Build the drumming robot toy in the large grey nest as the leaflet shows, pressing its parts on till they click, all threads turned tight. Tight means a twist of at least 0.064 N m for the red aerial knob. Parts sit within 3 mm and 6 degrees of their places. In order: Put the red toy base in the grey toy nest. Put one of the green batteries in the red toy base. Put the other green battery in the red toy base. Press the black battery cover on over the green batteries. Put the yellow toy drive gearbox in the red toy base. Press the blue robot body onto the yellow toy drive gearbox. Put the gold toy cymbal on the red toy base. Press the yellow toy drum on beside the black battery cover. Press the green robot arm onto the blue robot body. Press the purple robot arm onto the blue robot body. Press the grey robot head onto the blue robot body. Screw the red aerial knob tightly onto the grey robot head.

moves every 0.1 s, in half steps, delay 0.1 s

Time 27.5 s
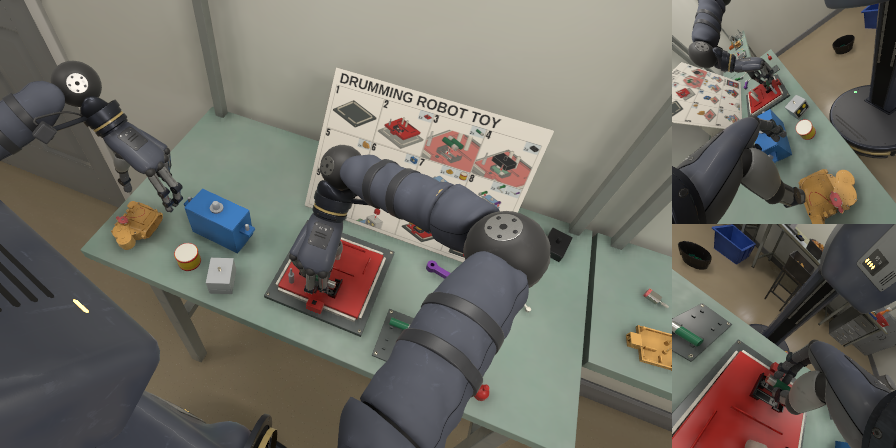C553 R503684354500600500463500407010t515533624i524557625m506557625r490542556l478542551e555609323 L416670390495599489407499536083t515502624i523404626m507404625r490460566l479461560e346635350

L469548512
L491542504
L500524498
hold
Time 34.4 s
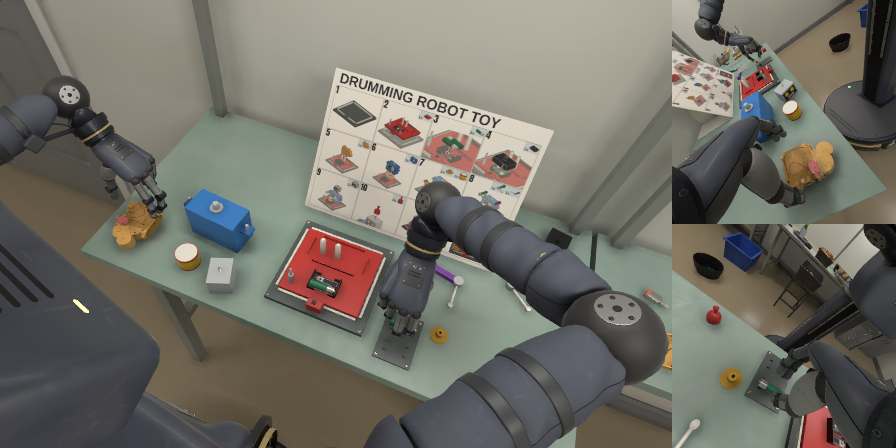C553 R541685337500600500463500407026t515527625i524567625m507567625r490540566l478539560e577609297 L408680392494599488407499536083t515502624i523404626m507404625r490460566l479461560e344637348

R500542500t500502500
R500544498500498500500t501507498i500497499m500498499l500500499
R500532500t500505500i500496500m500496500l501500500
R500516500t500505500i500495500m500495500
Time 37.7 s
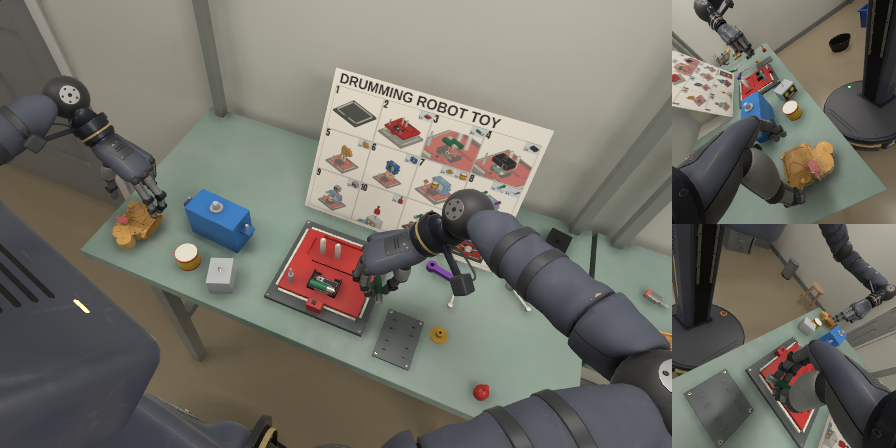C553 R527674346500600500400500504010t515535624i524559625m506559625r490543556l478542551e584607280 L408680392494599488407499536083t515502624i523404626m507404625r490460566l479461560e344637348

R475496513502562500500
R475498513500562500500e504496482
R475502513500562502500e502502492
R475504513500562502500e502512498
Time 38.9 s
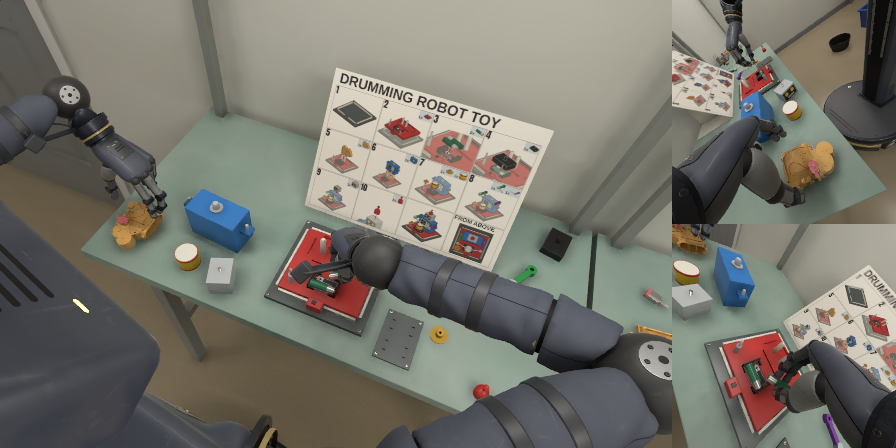C553 R511677354500600500484500599010t515535624i524559625m506559625r490543556l478542551e582610288 L408680392494599488407499536083t515502624i523404626m507404625r490460566l479461560e344637348

R482512511500560500500e455502579
R486512509500552500500
R486512507500542500500
R489520506500524500500
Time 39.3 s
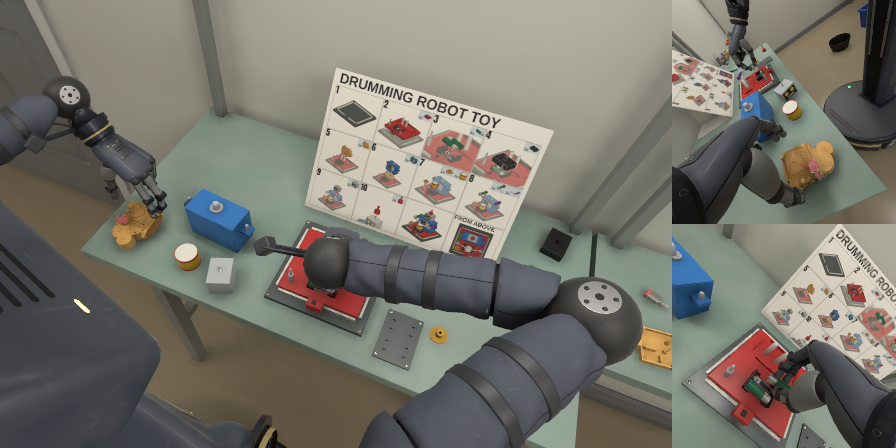C553 R507679357501600500526499596010t515535624i524559625m506559625r490543556l478542551e573611304 L408680392494599488407499536083t515502624i523404626m507404625r490460566l479461560e344638348

R491528504500508500500
R495522503
R498510502500500500500
hold
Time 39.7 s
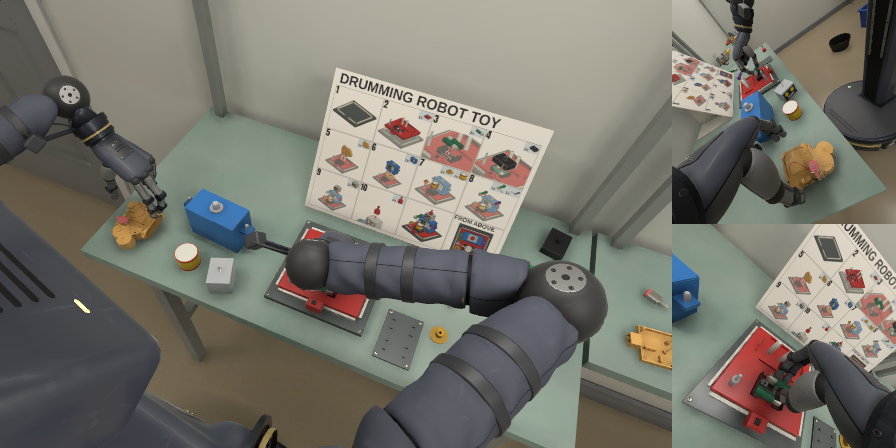C553 R505684358501600500537499593010t515535624i524559625m506559625r490543556l478542551e570614310 L408680392494599488407499536083t515502624i523404626m507404625r490460566l479461560e344638348

hold
hold
R500506500
R500510500500498500500
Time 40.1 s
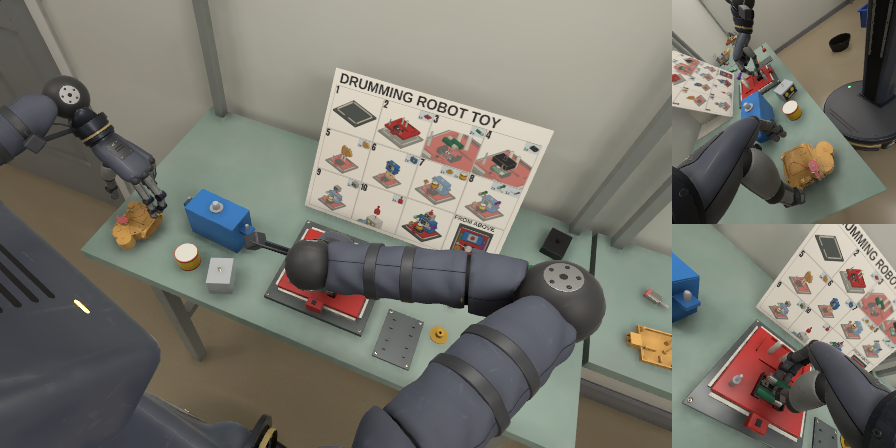C553 R505684358501600500537499593010t515535624i524559625m506559625r490543556l478542551e569615310 L408680392494599488407499536083t515502624i523404626m507404625r490460566l479461560e344638348

R498512500
R500510500t500508498i499496499m500496498
R500506500t500503499i500499499m500499499
Rt500499500i500501500m500501500
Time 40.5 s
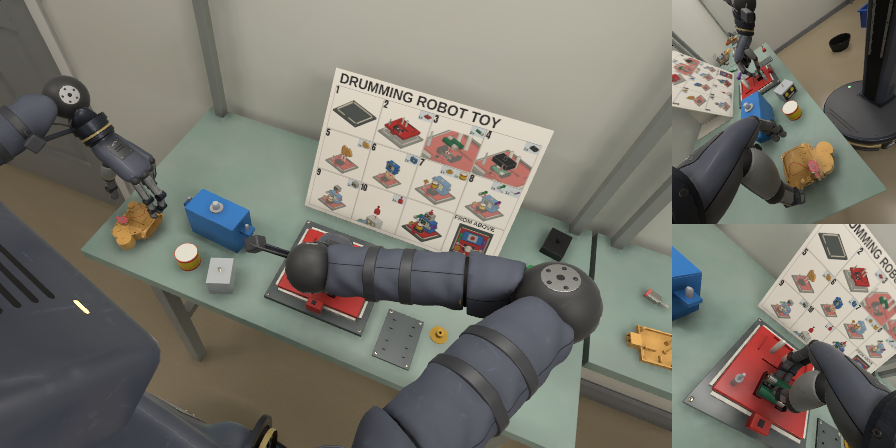C553 R504686358501600500536499593010t515535624i523560625m506560625r490543556l478542551e569616310 L408680392494599488407499536083t515502624i523404626m507404625r490460566l479461560e344638348

Rt500497500i500502500m500502500
Rt500496500i500503500m500503500
Rt500495501i500504500m500503500
Rt500494501i500503500
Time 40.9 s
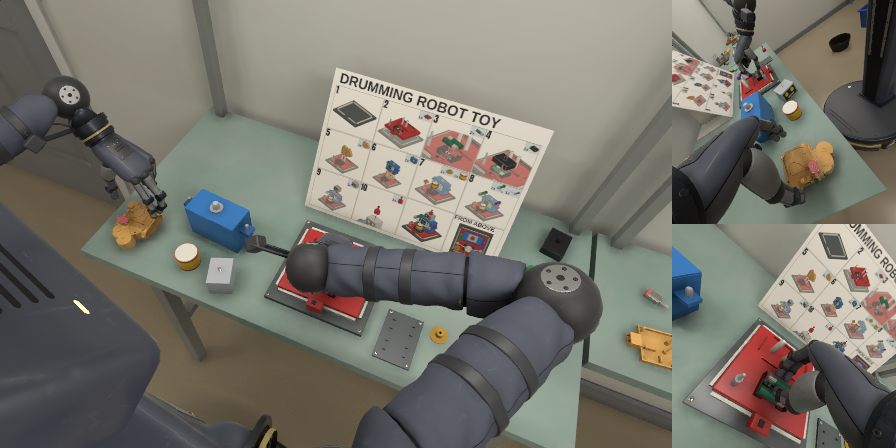C553 R504686358501600500536499593013t515534624i524563625m507563625r490543556l478542551e569616310 L408680392494599488407499536083t515502624i523404626m507404625r490460566l479461560e344638348

Rt501493501i500501500
Rt501492501
R500494498t501492501
R500486498t500499502i500496500m500495500r500497510l501497509e498486500
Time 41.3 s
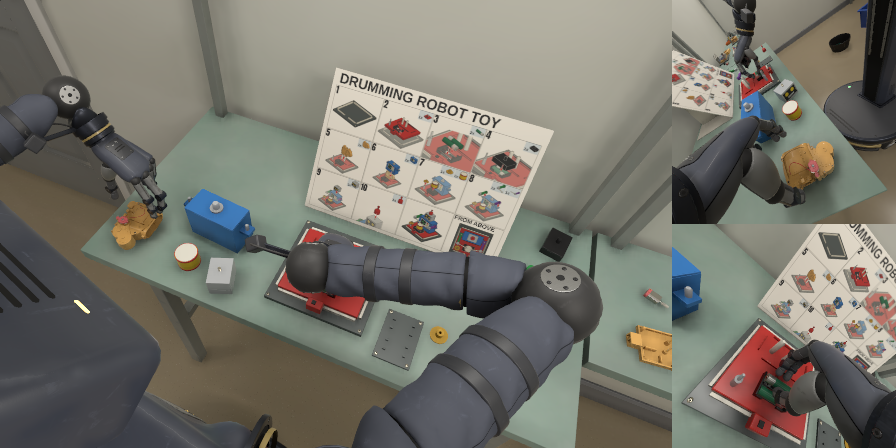C553 R505686359501600500536499593017t515533623i524564625m507564626r490543556l478542551e569616310 L408680392494599488407499536083t515502624i523404626m507404625r490460566l479461560e344638348

R500488500t499503501i500495500m500494500
Rt499506500i500495500m500494500r500498509
R500498500t500508499i500495500m500494499
Ri500495500m500494500
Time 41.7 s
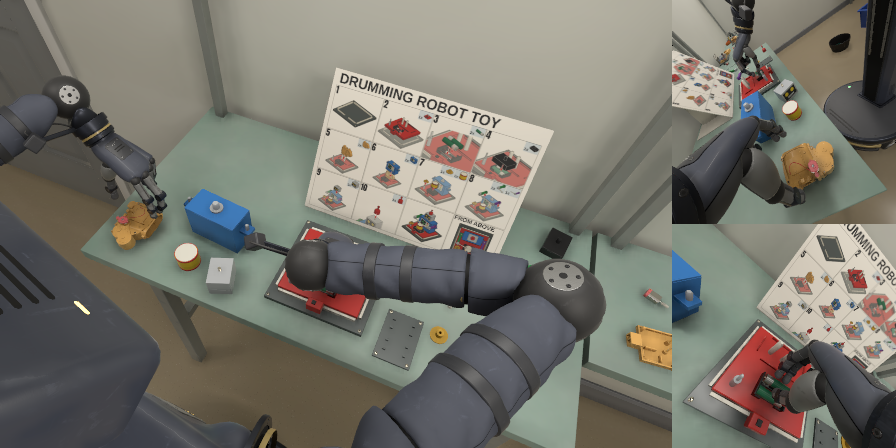C553 R504684358501600500536499593012t515533625i524560625m507558626r490540566l479539560e569614310 L408680392494599488407499536083t515502624i523404626m507404625r490460566l479461560e344638348

Rt500506500i500495500m500494500
Rt500504500i500494500m500495500
Rt500504500i500494500m500500499
Rt500501500i500499500m500497499
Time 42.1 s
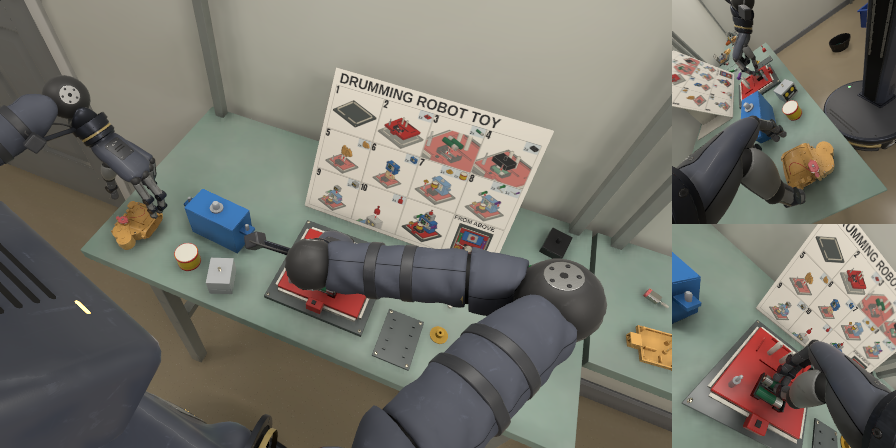C553 R505684358501600501536499593000t515539625i524554626m507554626r490540566l479539560e569614310 L408680392494599488407499536083t515502624i523404626m507404625r490460566l479461560e344638348

R498508498t500504498i499499498m499496498r500500499l500500499
R500516500t500506497i499499498m499495498r500500497l500500497
R498522498
R498524498498500502500r500500497
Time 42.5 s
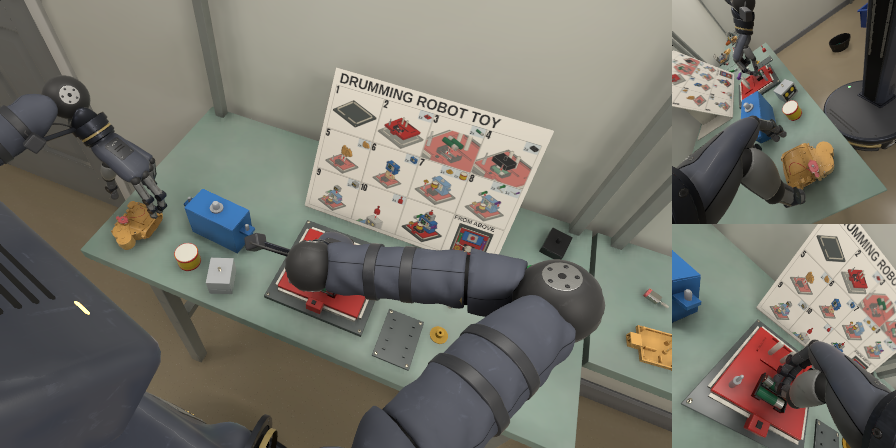C553 R505685359501600501536499593000t515542623i523552625m506551624r490540564l479539558e569615310 L408680392494599488407499536083t515502624i523404626m507404625r490460566l479461560e344638348

R499528496t501504499r500500497l501501498
R499530496l501501498
Rr500501498
R501524496l500501498
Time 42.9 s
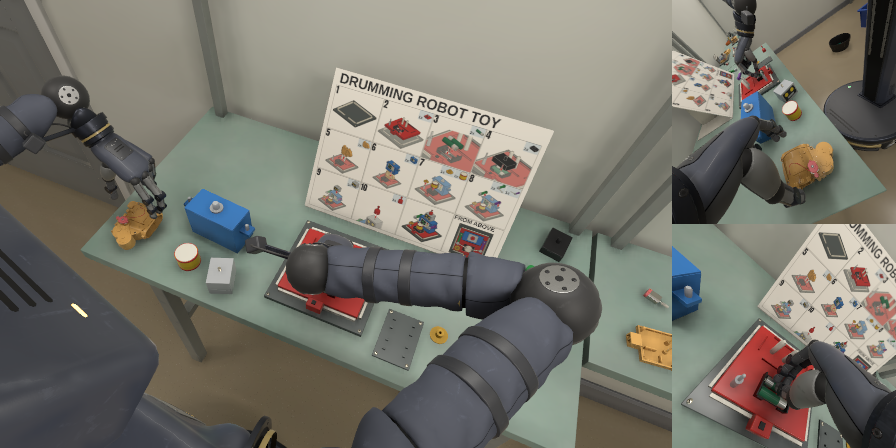C553 R504687359501600501536498593000t514541623i523552624m506552624r490540561l479540556e569616310 L408680392494599488407499536083t515502624i523404626m507404625r490460566l479461560e344638348

hold
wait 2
R500512498
R500502500
R500500500t501501499i500501500m500500501r499500501l500499501
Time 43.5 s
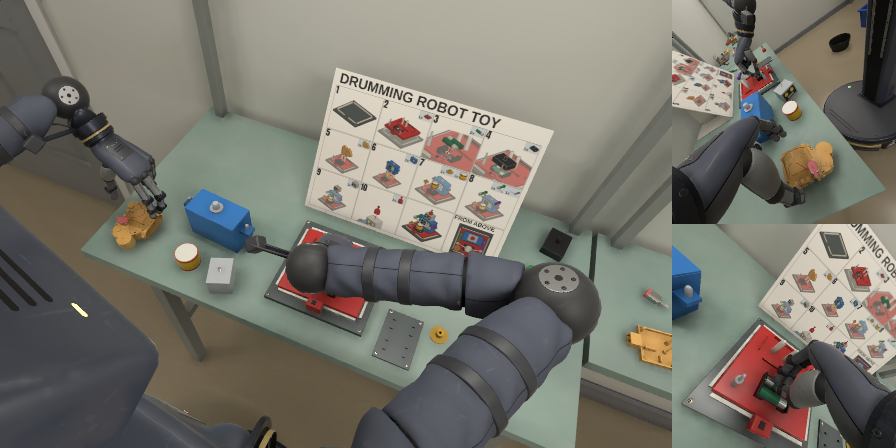C553 R504687359501600500536499593000t515542623i523552624m506552624r490541560l479541554e569616310 L408680392494599488407499536083t515502624i523404626m507404625r490460566l479461560e344638348

Rt500496501i500505501m500505501r500499503l500499504
Rt500492501i500508501m500509501r500499505
Rt500492501m500509501r500499505l500499504
Rm500505500r500500502l500500502
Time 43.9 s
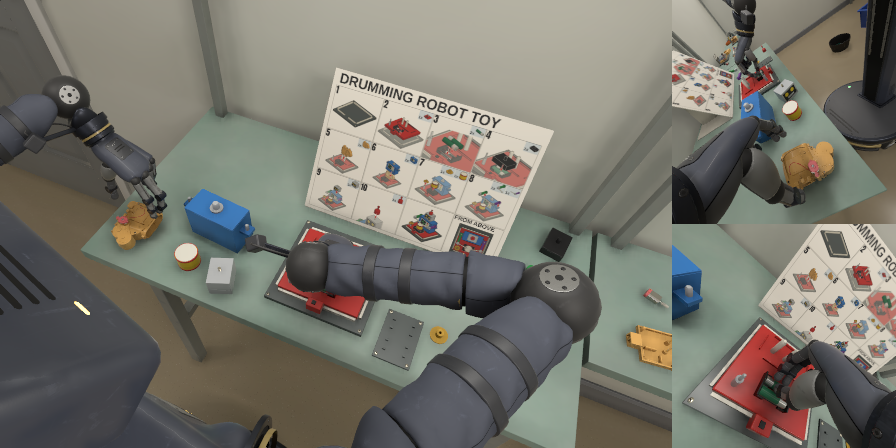C553 R504687359500600500536500593005t515538624i523557625m506557625r490540564l479540558e569616310 L408680392494599488407499536083t515502624i523404626m507404625r490460566l479461560e344638348

Rt500495501r500500501
Rt500495501
R502496498t500495501r500500501
R520480492t500494501
R546466485t500490501i500504500m500504500e532474452
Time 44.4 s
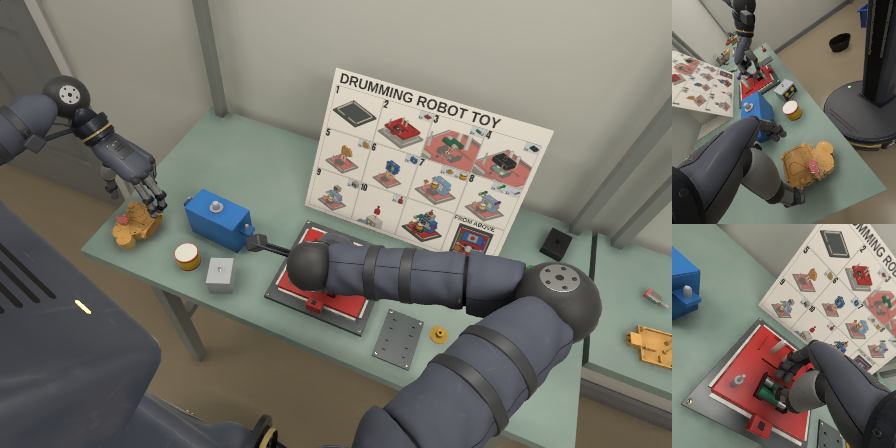C553 R505687359500600500536500593010t515535624i523560626m506560625r490540566l478539559e569616310 L408680392494599488407499536083t515502624i523404626m507404625r490460566l479461560e344638348

R581472476500504500500t500486500i500513500m500513500e554478417
R608486469500506500500t500481500i500521500m500520500e566494385
R619496465500508500500t500477500i500526500m500525501e561506372
R623498468500508500500t500479500i500522500m500522500e550510365
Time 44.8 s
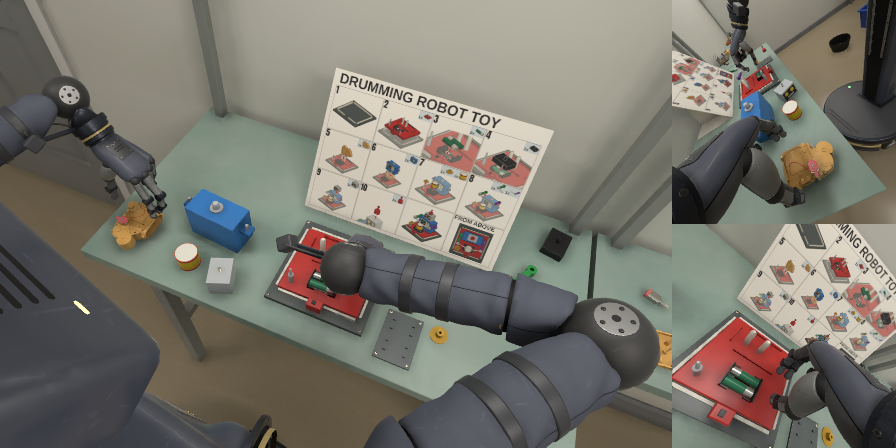C553 R520681354500600500538500592036t515521625i523571626m506572625r490540566l478539559e580613293 L408680392494599488407499536083t515502624i523404626m507404625r490460566l479461560e344638348

R621498476500506500500e534510372
R624496485500506500500
R624496493500506498500
R627498499500508498500
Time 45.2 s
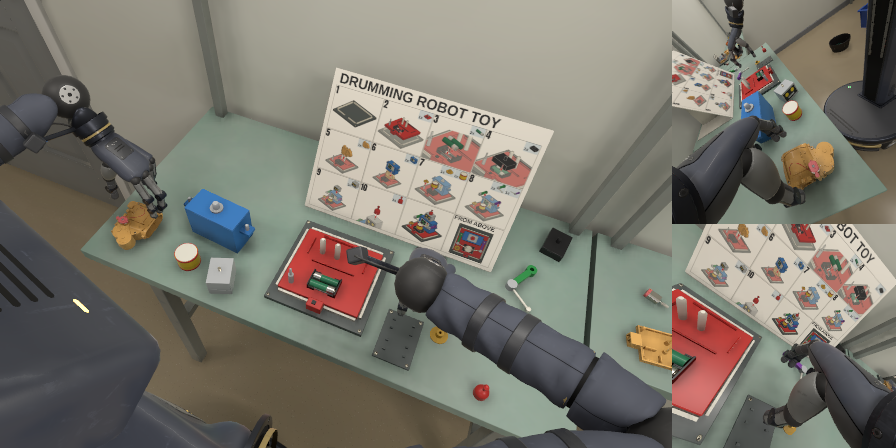C553 R546681349500600500543500590078t515500625i523593626m506593625r490540566l478539559e588615266 L408680392494599488407499536083t515502624i523404626m507404625r490460566l479461560e344637348

R625498509500508500500
R623496519500508500500
R618496534500508498500
R615496548500508498500
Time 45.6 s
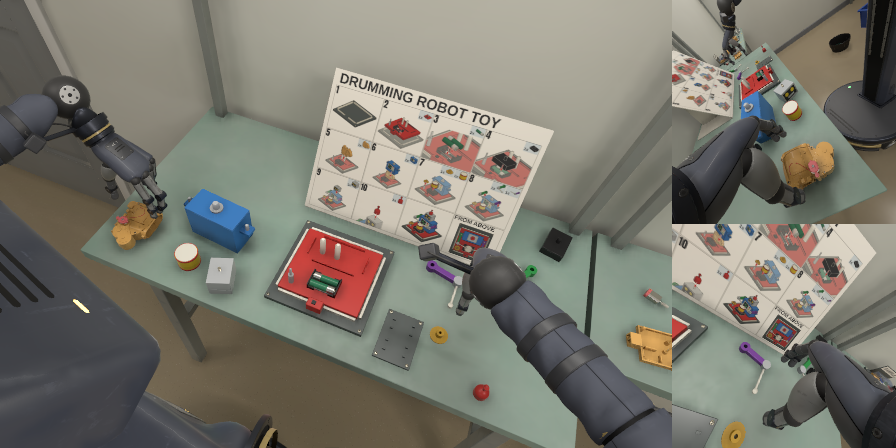C553 R576680351500600500548500588079t515499625i523593626m506593625r490540566l478539559e588617254 L408680392494599488407499536083t515502624i523404626m507404625r490460566l479461560e344637348

R611496555500506500500e499488543
R608496559500506500500e497484553
R604496568502508498500e494482568
R598496577502508498500e490490588
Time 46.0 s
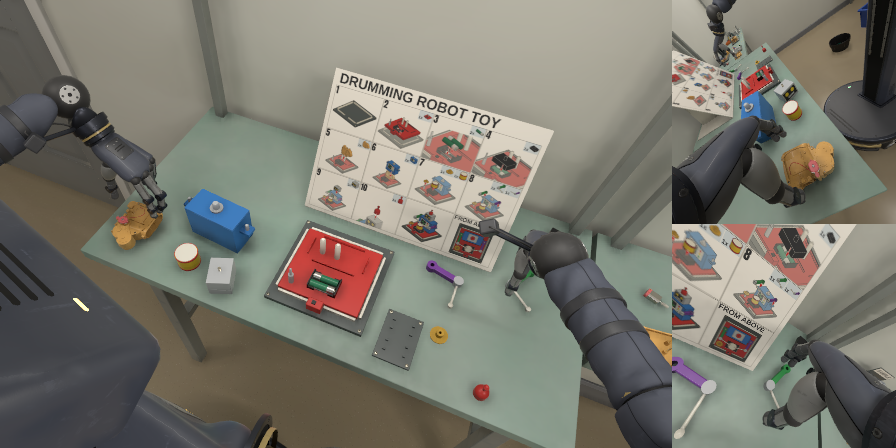C553 R597680362500600499552501586079t515499625i523593626m506593625r490540566l478539559e588615261 L408680392494599488407499536083t515502624i523404626m507404625r490460566l479461560e344637348

R593496582500506498500
R587498581500506498500
R577502573500506498500
R561508560500506498500
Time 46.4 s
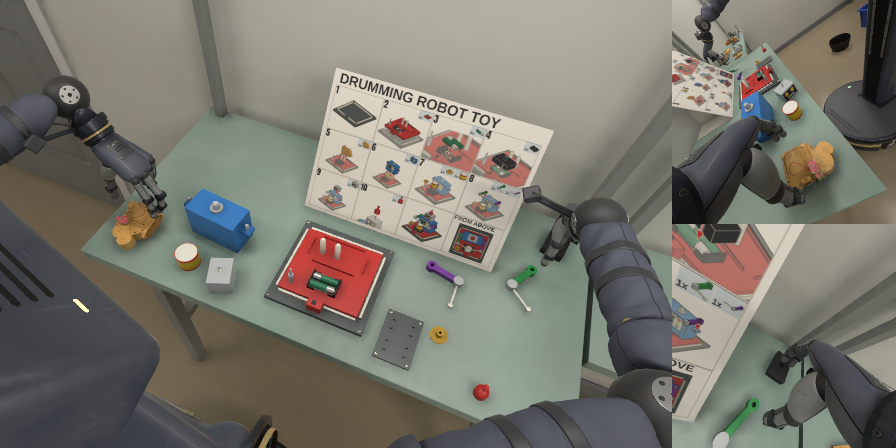C553 R618679378500600500556500583079t515499625i523593626m506593625r490540566l478539559e585615281 L408680392494599488407499536083t515502624i523404626m507404625r490460566l479461560e344637347

R537522538
R518530520
R511522506
R506514501m499503500
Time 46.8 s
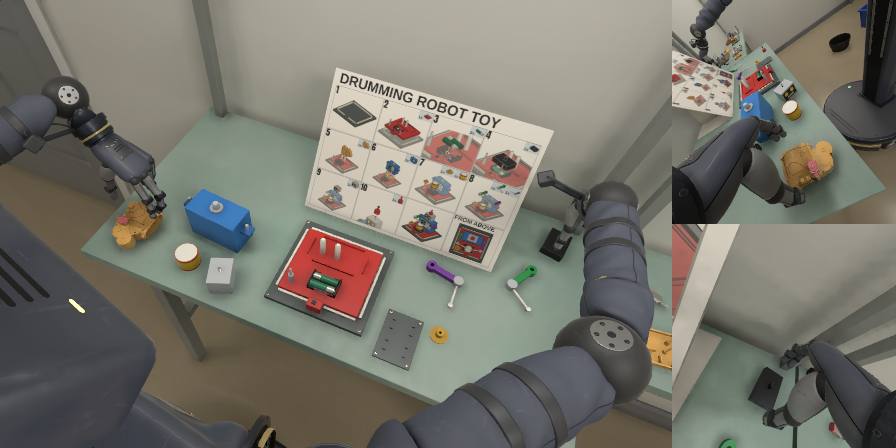C553 R627682387501600500558499582078t515499625i523593626m507592625r490540566l478539559e579620296 L407680392494599488407499536083t515502624i523404626m507404625r490460566l479461560e344637347

hold
Rm498503500
hold
hold
R503524496m497501500
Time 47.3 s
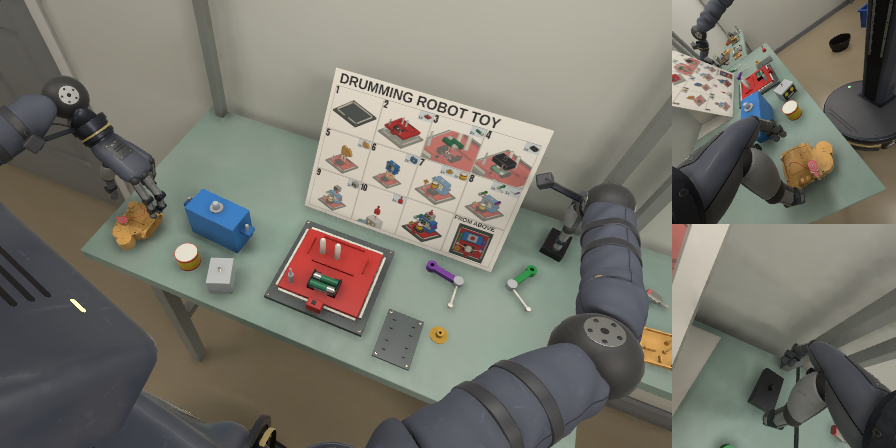C553 R627683388502600501557499582079t515499625i523593626m508594625r490540566l478539559e579620296 L408680392494599488407499536083t515502624i523404626m507404625r490460566l479461560e344637347

R505542497500500502500
R505550497
R503546496t500503500i500497500m498496500
R503536496t500505500i500499500m499497500r500500499
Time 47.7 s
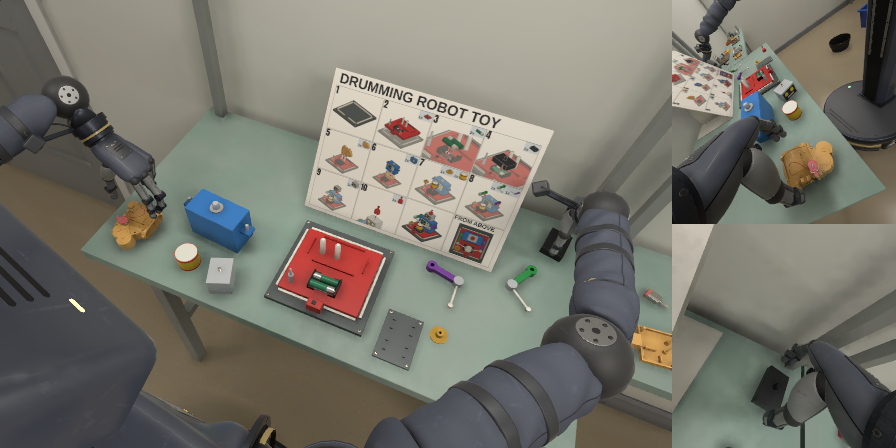C553 R627689388502600501556498583080t515499625i523593626m507595625r490540566l478539559e578624298 L408680392494599488407499536083t515502624i523404626m507404625r490460566l479461560e344637347

R503526495t500516501i500493501m499492500r500500497l501500498
R501516494t501530498i499486500m499485499
Rt503542492i499478499m498478497r500500497l501500497
Rt503537490i499478497m498480496r500500497
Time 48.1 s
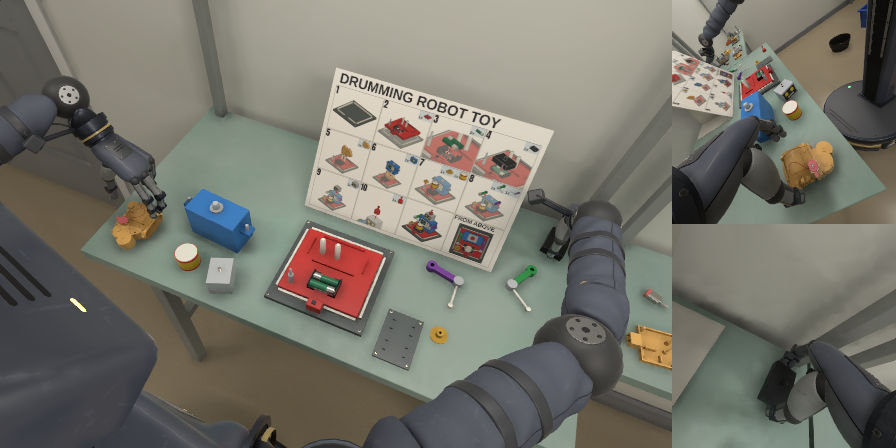C553 R627693388502600501556498583062t515512625i523588626m508588625r490540564l479540558e577626299 L408680392494599488407499536083t515502624i523404626m507404625r490460566l479461560e344637347

R501506496t503539489i499476497m498478496r500500497l500500498
Ri499475496m498477495r500500497l500500498
Rt503540489r500500497l500500498
Ri498477497m498479496l500501498
Rt504541488r500501497l500501498
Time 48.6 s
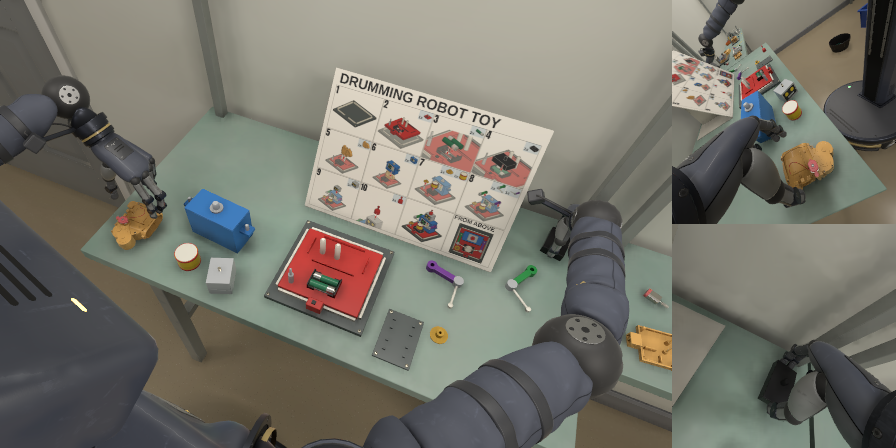C553 R628693388502600501557498582059t514512625i524585626m507586625r491540559l479540554e577626299 L408680392494599488407499536083t515502624i523404626m507404625r490460566l479461560e344637348

R499502494
R491478486l500501498e515470477
R479452475500498502500
R454442454498482502500m499480496r499501499
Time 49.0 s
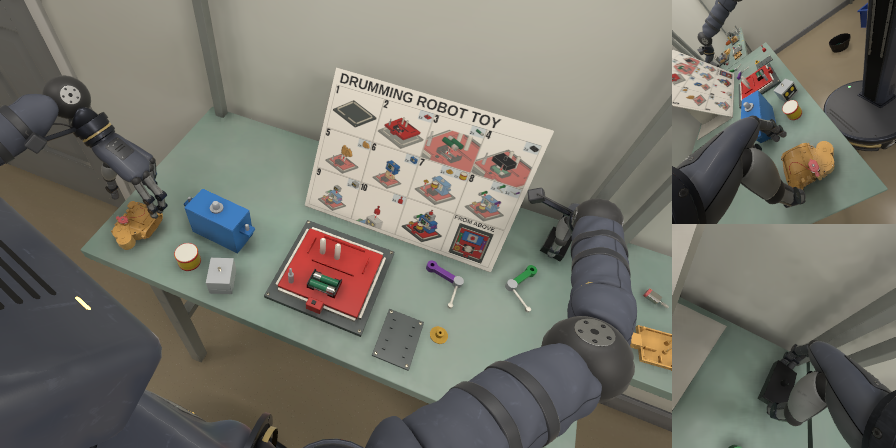C553 R627690386502600500557499582059t515512625i523585626m507585625r491541557l478541552e578624297 L408680393494599488407499536083t515502624i523404626m507404625r490460566l479461560e344637348

R431448437496464499500
R421454427496458499500
R414456423494458499500r500502499
R407458424494456499500
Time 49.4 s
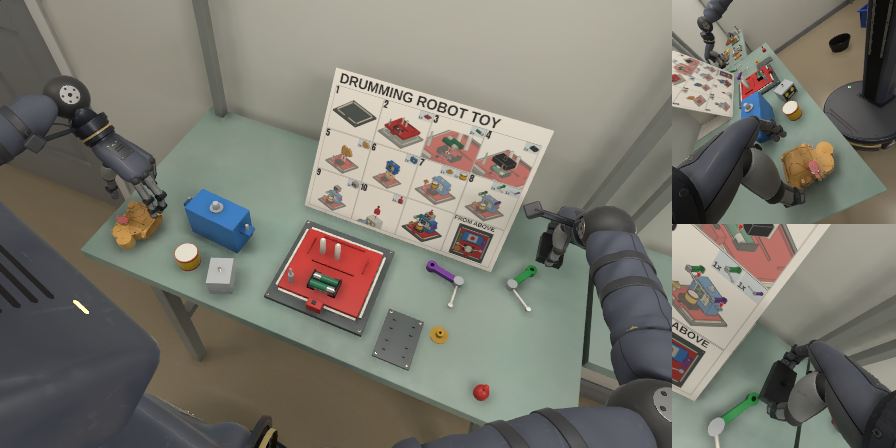C553 R613679373503600499535500594059t515512625i523585626m507585625r490541556l478541551e586616277 L408680392494599488407499536083t515502624i523404626m507404625r490460566l479461560e344637348

R403462425494454499500
R396470432496454497500
R389480436496452497500
R385484442495450497500
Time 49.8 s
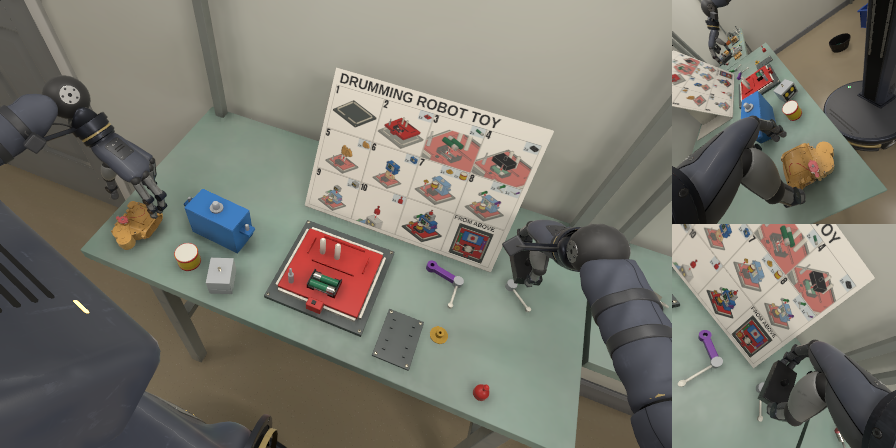C553 R593672358507600498504502600059t515512625i523585626m507585625r490543556l478541551e588616257 L408680392494599488407499536083t515502624i523404626m507404625r490460566l479461560e344637348

R385488446495450497500
R380492457496450497500
R376500468497450495500
R371506482497450495500e501488523 Le500500500
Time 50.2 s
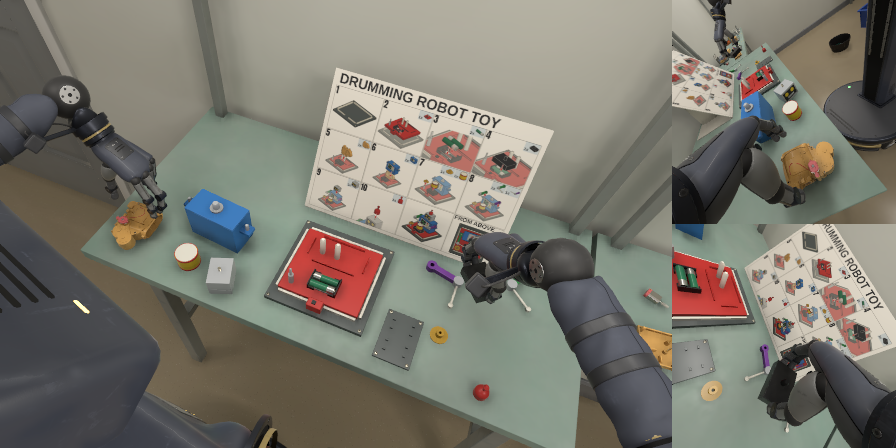C553 R569670348511599499468505595059t515512625i523585626m507585625r490543556l478541551e588618248 L408680392494599488407499536083t515502624i523404626m507404625r490460566l479461560e344637348

R371510492497450495500
R374510499499452496500
R375512503499452496500
R377514512499454496500
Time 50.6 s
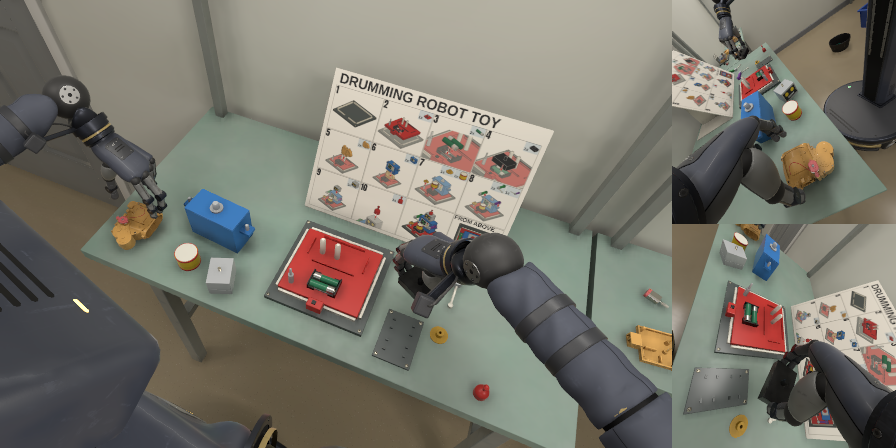C553 R542672347515599502437508577059t515512625i523585626m507585625r490543556l478541551e588615257 L408680392494599488407499536083t515502624i523404626m507404625r490460566l479461560e344637348

R379516520501456496500e484480607
R381516525503456496500e478480610
R388514526503458496500e470484608
R408514522500464498500e469492592
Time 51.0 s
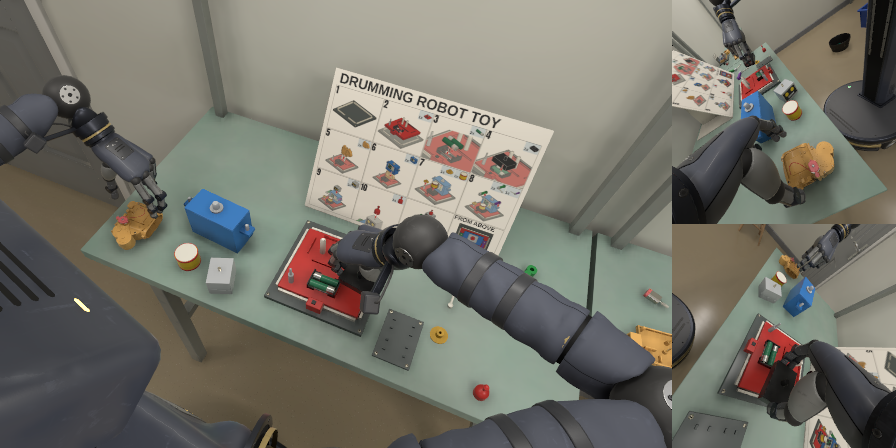C553 R516675351517598508415511552059t515512625i523585626m507585625r490543556l478541551e585611278 L408680392494599488407499536083t515502624i523404626m507404625r490460566l479461560e344637348

R432516515500472498500e471498570
R457522510502484500500e481506543
R476526505e489508524
R491520502
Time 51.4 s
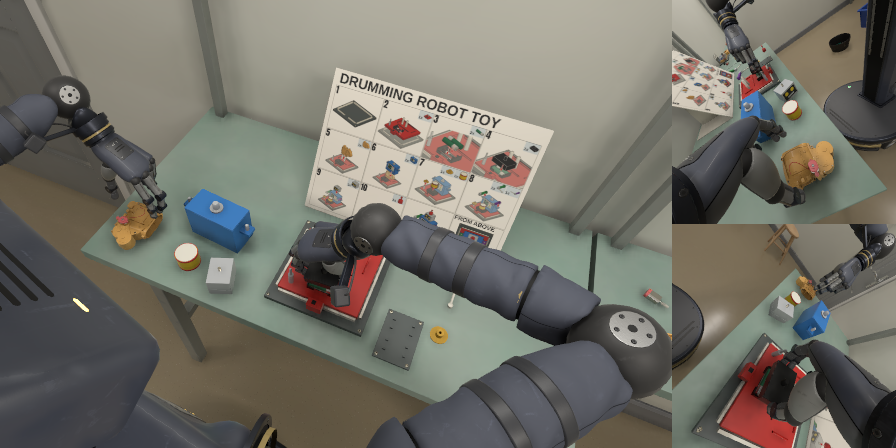C553 R503679355517598512408511537059t515512625i523585626m507585625r490543556l478541551e579611294 L408680392494599488407499536083t515502624i523404626m507404625r490460566l479461560e344638348

hold
R500500500
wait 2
R500504498
R500510498502498498500
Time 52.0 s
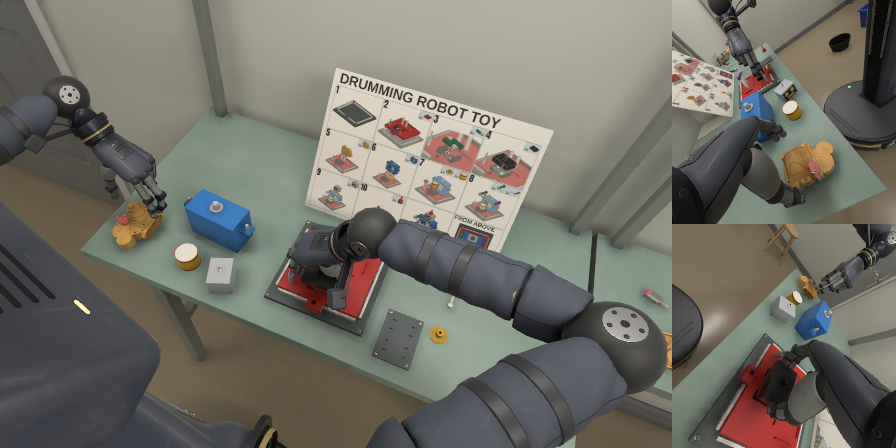C553 R502681355516598512408511537059t515512625i523585626m507585625r490543556l478541551e579612296 L408680392494599488407499536083t515502624i523404626m507404625r490460566l479461560e344638348

R500514500
R500514500
R504510501
R509504504500502502500
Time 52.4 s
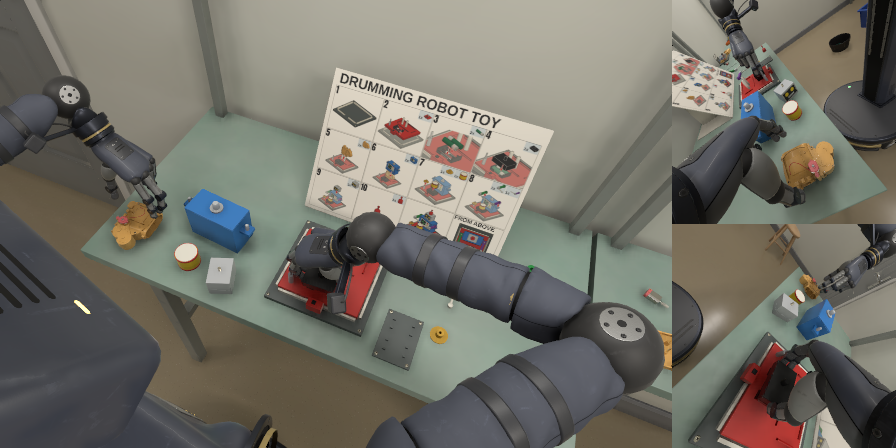C553 R502684355517598513408511537059t515512625i523585626m507585625r490543556l478541551e579613296 L408680392494599488407499536083t515502624i523404626m507404625r490460566l479461560e344638348

R511502504496502509500
R509502504490502518500
R509504506487500522500
R507506506488500520500
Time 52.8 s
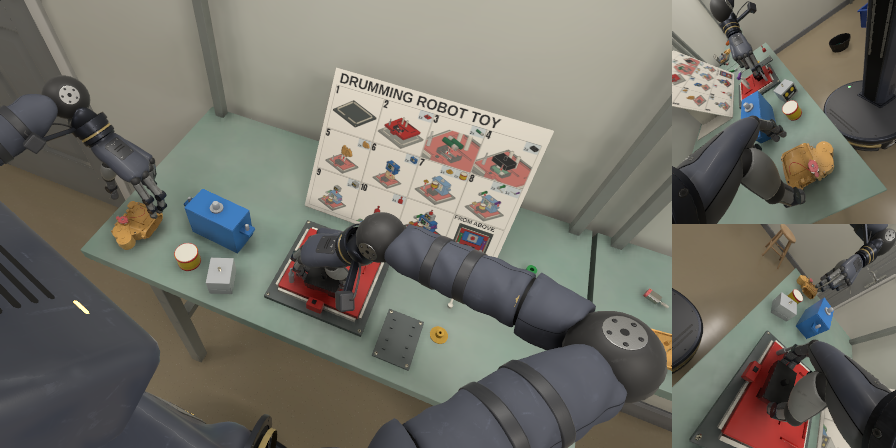C553 R504684355511599509407506537059t515512625i523585626m507585625r490543556l478541551e580615294 L408680392494599488407499536083t515502624i523404626m507404625r490460566l479461560e344638348

R504508503493500513500
R500506500
R498504500
hold
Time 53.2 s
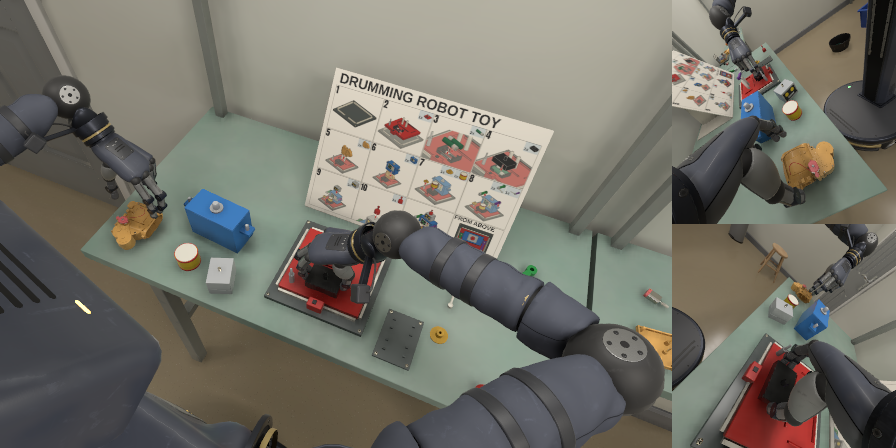C553 R504686356501600504407499537059t515512625i523585626m507585625r490543556l478541551e581618292 L408680392494599488407499536083t515502624i523404626m507404625r490460566l479461560e344638348

hold
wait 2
R500512500498500500500
R500526500
R500530500
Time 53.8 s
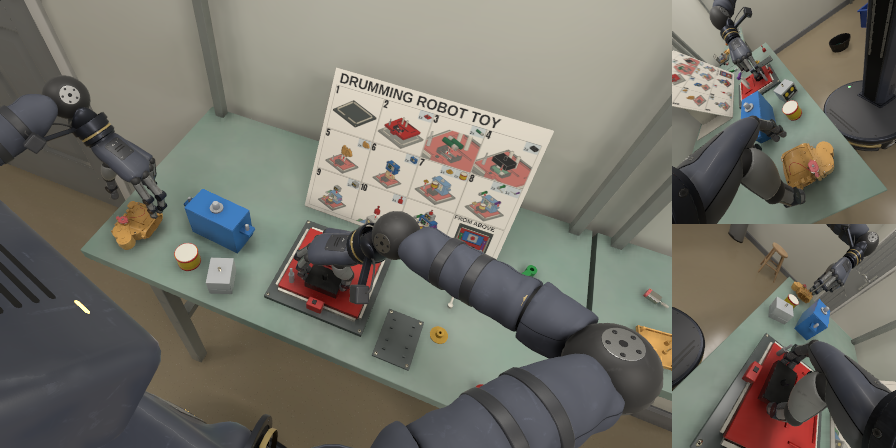C553 R504687356501600503407500537059t515512625i523585626m507585625r490543556l478541551e580619293 L408680392494599488407499536083t515502624i523404626m507404625r490460566l479461560e344638348

R500530498
R500530500498500500500
R502528500
R502528498496500499500
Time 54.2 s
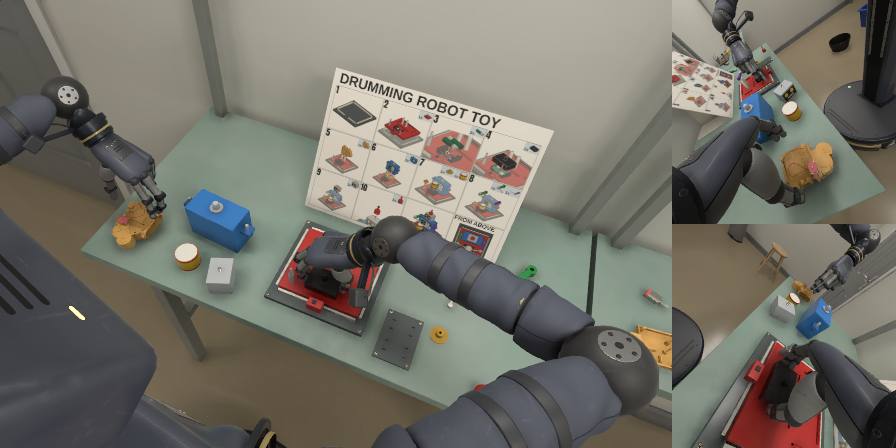C553 R504688356500600504407499537059t514510624i523584625m507584624r490543556l478541551e580620293 L408680392494599488407499536083t515502624i523404626m507404625r490460566l479461560e344638348

hold
R502526498 L501504504
R502514500t504541490i499480498 L500524502
R500502500t503532494i499485499m499486498 L500544500498500502500
R500502500t501511500i500495500m500495500 L498550498
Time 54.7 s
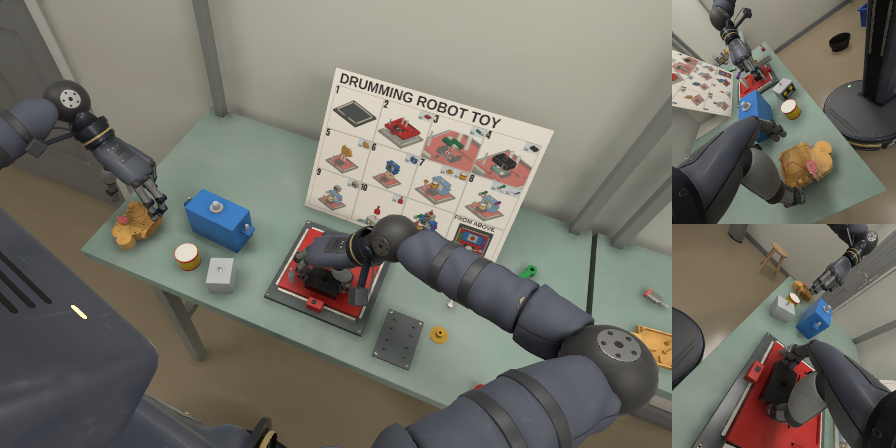C553 R504688356500600503407499537059t515510624i523584625m507584624r490543556l478541551e580620293 L408683392494599488407499536083t515502624i523404626m507404625r490460566l479461560e344638347

Rt500499500i500501500m500501500 L499544496t500494500i500504500m500504500
Rt500498500i500502500m500502500 L497532495m500505500
Rt500497500i500503500m500503500 L497524495t500494500i500504500m500505500
R500502500t500497500i500504500m500504500 Lt500494500i500504500m500505500
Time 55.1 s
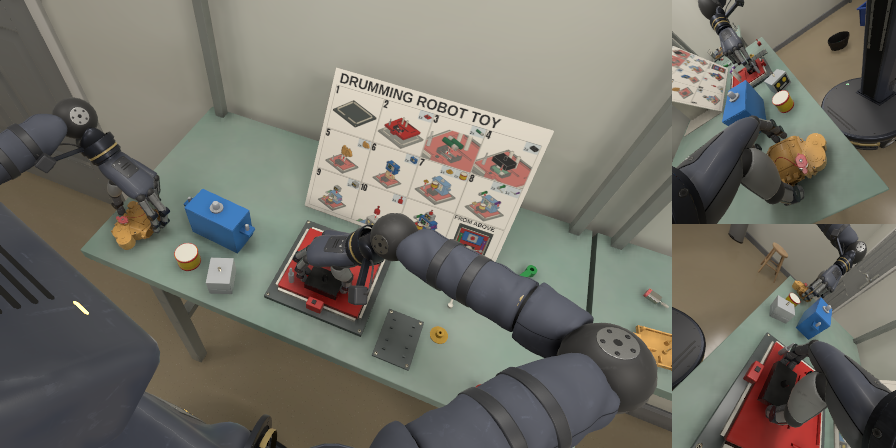C553 R504688356501600503407499537064t515507624i523586625m507586624r490543556l478541551e580620293 L407692391493599487407499536075t515498624i523408626m507408625r490460566l479461560e344642346

Rt500491499i500508500m500509500r500498504l500499502 L500504500t500494500i500504500m500505500
Rt500494500i500505500m500506501r500499504l500498505 Lt500494500i500504500m500505500e500492502
Rt500497500i500502500m500502501r500498507l500499504 Lt500495500i500504500m500505500
Rt500501500r500500504 Lt500495500i500504500m500505500
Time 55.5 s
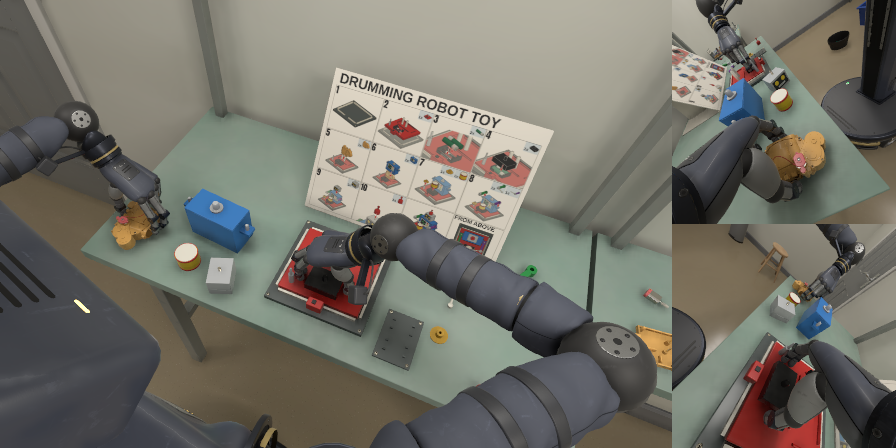C553 R504688356501600503407500537078t515500624i523593625m507594625r490542559l478540554e580620294 L407693391493599487407498536064t515491624i523412625m507413625r490460566l479461560e344642346

Rr500500504l501500502 Lt500499500i500505500m500505500
Rt501502500r500500502 Li500504500m500499500
Rr500500502l500500502 Lt501492500m500503500l500500499
Rr500500502l500500502 Lt502476497i500509499m499509498r500500498l500500498
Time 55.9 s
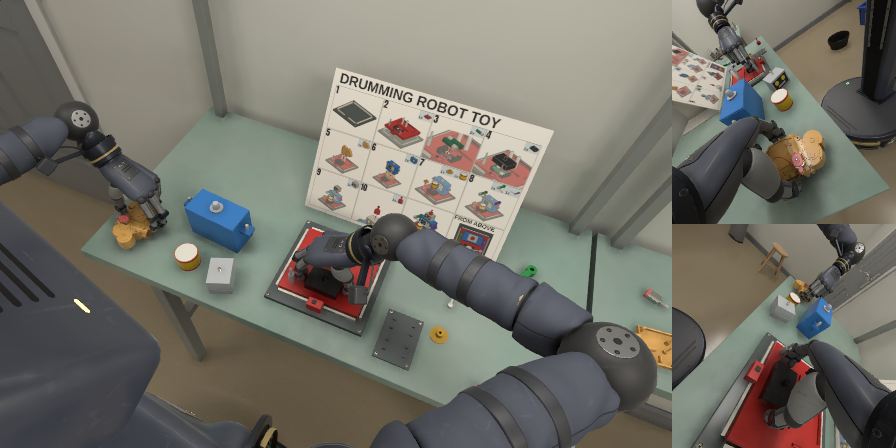C553 R504688356501600503407500537075t515502624i523592625m507592626r490541564l479540557e580620293 L407693391493599487407499536059t515491624i523416625m507416625r490460566l479461560e344641346

Rr500500502 Lt503462491i499516498m499518496r500500497l500500497
Rr500499501 Lt503460489i499519497m499519495
Rr500499501l500500501 Lt503459488i499521497m499521494r500500497l501500497
Lr500500497
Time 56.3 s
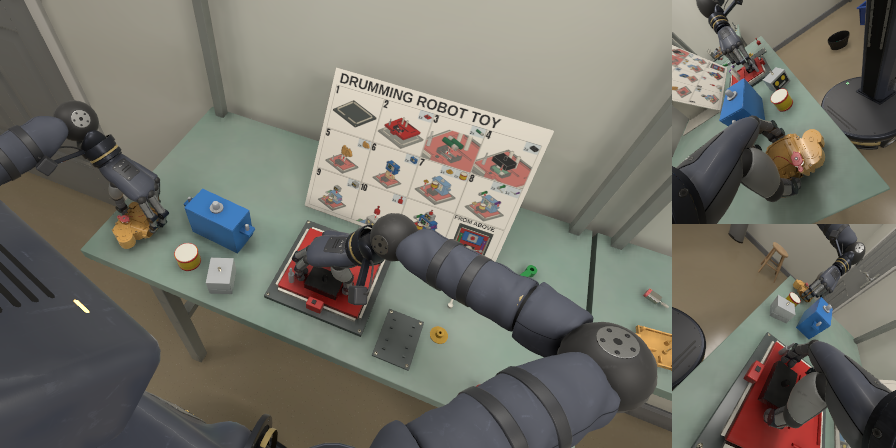C553 R504688356501600503407500537075t515502624i523592625m507592626r490541566l478540559e580620293 L407693391493599487407499536055t515487624i523417625m506417625r490460563l479461557e344641346

Ll501499498
Rl501499501 Lr500500497l500500498
hold
R500496500 L502496502t504459488r500499497l500500498
R497470504e498480502 L507474514
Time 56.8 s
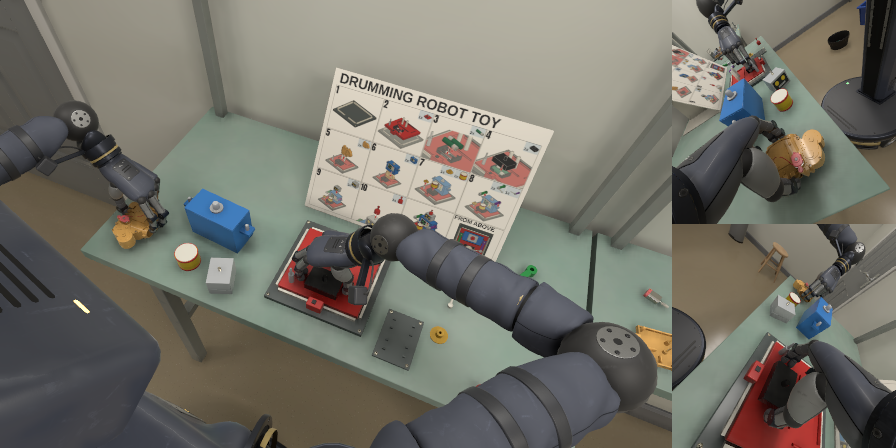C553 R504688356501600503407500537075t515502624i523592625m507592626r490540566l479539560e580620293 L407693391493599487407499536055t515487624i523418625m506417625r490460560l479460554e344641346

R494444511502502502500t500505500i501496500m500496500 L518452532500496500500
R489440522505518513500t500513500i501488500m500488500 L531450559501478506500r499499498l500499498
R487450532507534526500 L545462581502460513500
R481458541511542535500t500504500i500499500m499498499 L554470597503450517500
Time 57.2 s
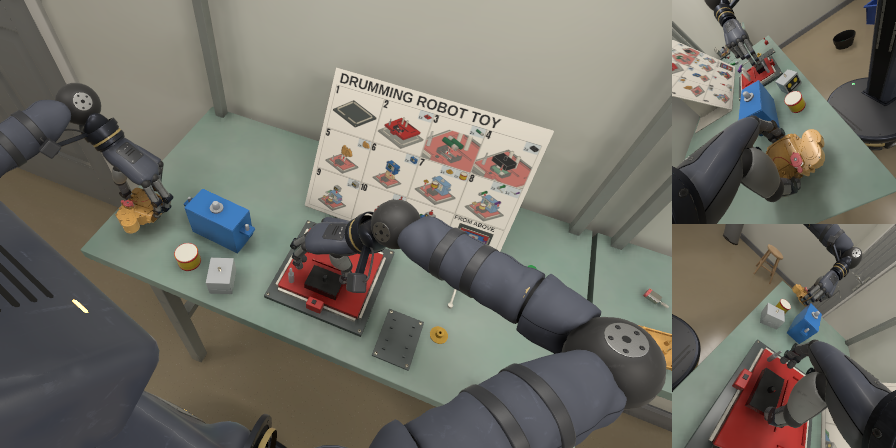C553 R502678359495600505411493545060t515510624i524585626m507585626r490540566l479539560e581616292 L412684400492599486404496526055t515487624i523418625m506417625r490459557l479460552e351639353

R477464544513544535500t501516498i499493499m499493498r500500498l500500498 L557472601503448517500m500521495r500498499l500499499
R476470536514540529500t500502500i499497500m500497500r500500499l500500499 L556472587501452515500e574470546
R474474525516534524500t501516498i499489499m500489499r500500498l500501498 L553472568499458514500
R472474517516530520500t499494501i500500501m500500501r500500501l500500501 L550470557499460514500
